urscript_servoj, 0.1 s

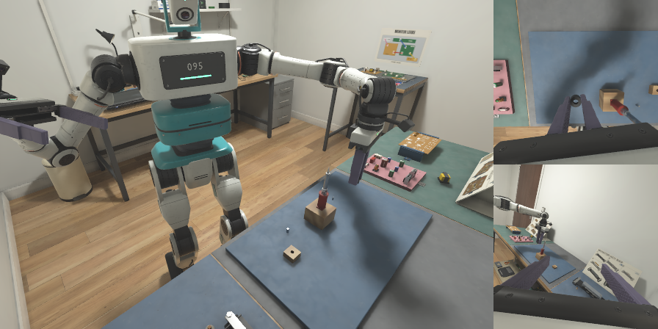R joints -9 39 56 126 -66 80 -45, 380 -324 355, 68 72 -15, 73 -64 22, 128. L joints 80 49 -76 77 -98 95 51, 543 341 123, 0 0 -100, 40 -92 0, 25. Torso joints 365. Base. Camera 950 -226 560, -76 38 -53, 45 89 -1
servoj([-0.1625, 0.6864, 0.9774, 2.2076, -1.1489, 1.3890, -0.7861]) # right
rq_move(0) # right
servoj([1.3999, 0.8476, -1.3192, 1.3437, -1.7104, 1.6594, 0.8864]) # left
rq_move(205) # left
set_torso([0.365])
set_base([0.000, 0.000, 0.0000])

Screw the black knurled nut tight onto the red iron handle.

servoj([1.4849, 0.7948, -1.3195, 1.3482, -1.6722, 1.7462, 1.0686]) # left
rq_move(255) # left
set_base([0.000, 0.000, -0.0002])
